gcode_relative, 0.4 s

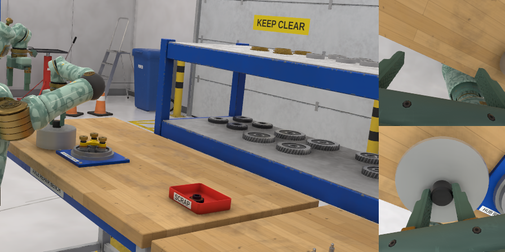R 499 54 97, -1 0 -100, 46 -89 -1, 31. L 511 338 197, 0 1 -100, 0 -100 -1, 110. Base. Camera -782 -1636 537, 76 62 -19, 64 -76 9

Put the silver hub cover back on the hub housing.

T1 G91 G1 X1.8 Y-40.3 Z60.8 A0.0 B0.0 C0.0 S0.0
